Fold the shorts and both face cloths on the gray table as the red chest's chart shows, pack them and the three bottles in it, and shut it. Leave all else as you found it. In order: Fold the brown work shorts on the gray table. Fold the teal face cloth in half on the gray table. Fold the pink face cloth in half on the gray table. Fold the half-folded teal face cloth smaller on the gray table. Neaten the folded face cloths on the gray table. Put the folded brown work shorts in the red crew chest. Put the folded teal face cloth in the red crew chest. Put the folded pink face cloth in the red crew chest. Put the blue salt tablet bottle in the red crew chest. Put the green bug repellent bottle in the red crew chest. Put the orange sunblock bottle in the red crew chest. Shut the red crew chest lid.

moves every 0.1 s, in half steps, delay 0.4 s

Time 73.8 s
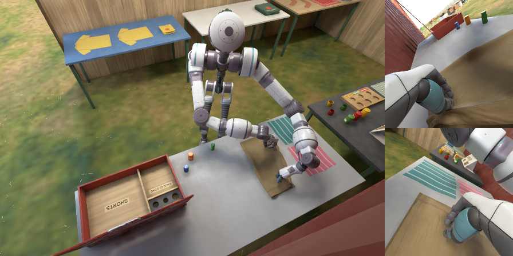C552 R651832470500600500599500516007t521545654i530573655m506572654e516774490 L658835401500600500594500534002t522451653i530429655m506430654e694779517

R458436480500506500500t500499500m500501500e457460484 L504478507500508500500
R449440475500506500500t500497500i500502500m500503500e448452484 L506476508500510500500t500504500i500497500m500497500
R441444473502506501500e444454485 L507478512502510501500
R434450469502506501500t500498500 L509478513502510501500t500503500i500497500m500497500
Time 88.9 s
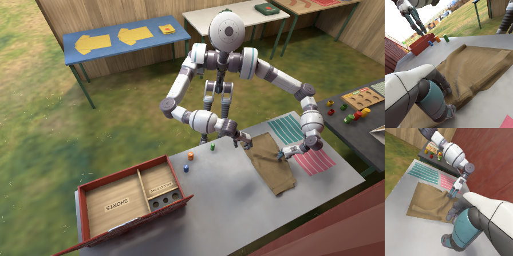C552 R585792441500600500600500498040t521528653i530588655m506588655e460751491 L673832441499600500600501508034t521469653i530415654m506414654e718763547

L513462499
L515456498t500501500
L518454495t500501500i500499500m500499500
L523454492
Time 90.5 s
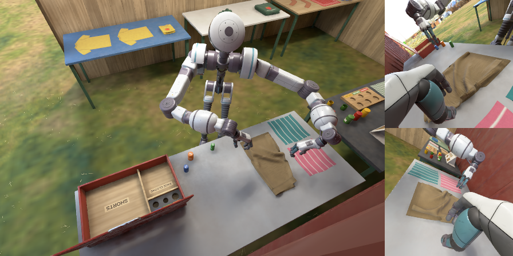C552 R585792441500600500600500498040t521528653i530588655m506588655e460751491 L688808436499600500600501508040t521472653i530412655m506411654e720754544

R525502513500494500500 L490502485500494500500t501502500i500499500m500499500
R536504518500492500500t500496500i500504500m500504500 L485504479500494500500
R540506521500492500500t500499500i500501500m500501500 L486504477501494498500
R546506527500492500500t500496500i500503500m500503500 L480506476500492500500
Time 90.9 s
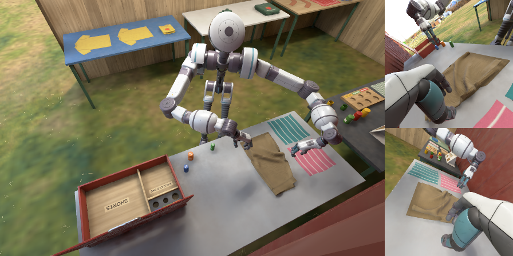C552 R585792441500600500600500498040t521528653i530588655m506588655e461751490 L689807436499600500600500508040t521472653i530412655m506411654e720754543

R554508531500492500500t500499500i500501500m500501500 L478506473500492500500t500501500i500499500m500499500
R557510532500492500500t500495500i500504500m500504500 L478510473498492499500
R561512534500490500500t500499500i500501500m500501500e545504488 L477510471498492499500m500499500
R563514534500490500500t500496500i500503500m500503500e549504489 L476514468500492500500
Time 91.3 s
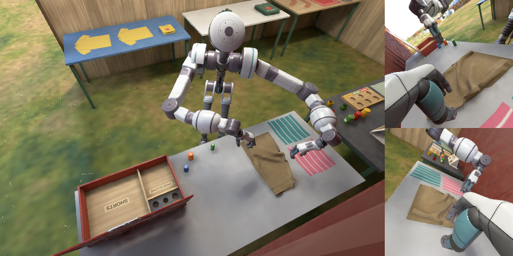C552 R592793444500600500600500503045t521526653i530591655m506591655e465752489 L686808432500600501599500511042t522473653i530411655m506411654e718757541

R567516535500490500500t500499500i500501500m500501500e551508489 L476512466500492500500t500501500i500499500m500499500
R568522538501490498500t500496500i500504500m500504500e555514490 L474516468498492499500
R568526538501490498500t501499500i500501500m500501500e556516493 L476518468498490499500t500502500m500499500
R568528538500490500500t501496500i500504500m500504500e557516495 L476520468498490499500
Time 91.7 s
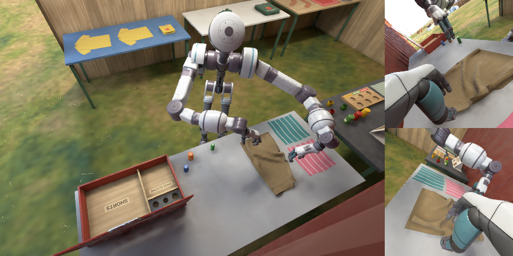C552 R605795452499600500600501510051t521523653i530593655m506594655e476753486 L681810426500600500598500518044t521474653i530410655m506410654e714762536

R566534539500490500500t500499500i500501500m500501500e559518496 L477522469500492500500i500499500m500499500
R565540537500490500500t500496500i500504500m500504500 L476528473500492500500
R561544534501490498500t500499500i500501500m500501500 L478530473498492499500m500499500
R555550532501490498500t500496500i500504500m500504500 L480532476498492499500
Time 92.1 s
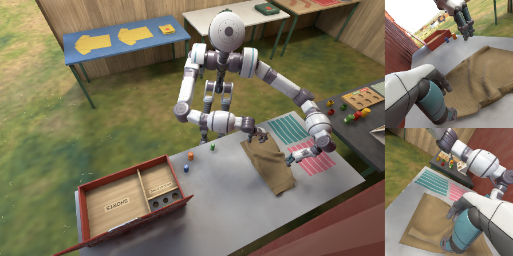C552 R617799458500600500599500516056t521520653i530596655m506596655e485755484 L676813420500600500597500523046t521475653i530409655m506409654e711765532

R548556528498492499500t500499500i500501500m500501500 L483534479500492500500t500501501i499499500m500499500
R541558524498492499500t500496500i500504500m500504500 L486534482500492500500
R536560520500492500500t500499500i500501500m500501500e535528510 L489536487498492499500t500501500i500499500
R527560514501492498500t500495500i500504500m500504500e528526510 L492534490498494499500
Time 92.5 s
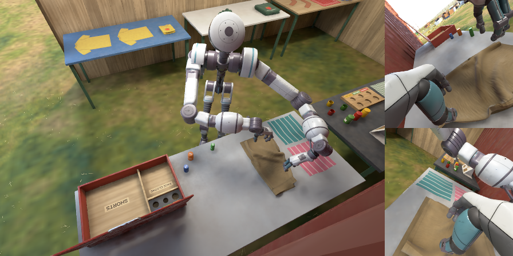C552 R632808467499600501597500524062t521517653i530599655m506599655e499762485 L671819413500600500596500529048t521476653i530408655m506408655e706770527

R520558512501494498500t500498500i500501500m500501500 L494534492498494499500
R510556507500496500500t500495500i500504500m500504500 L495532495
R507550504t500499500i499501500m500501500 L497530497
R505542504t500496500i499504500m500504500 L499526498
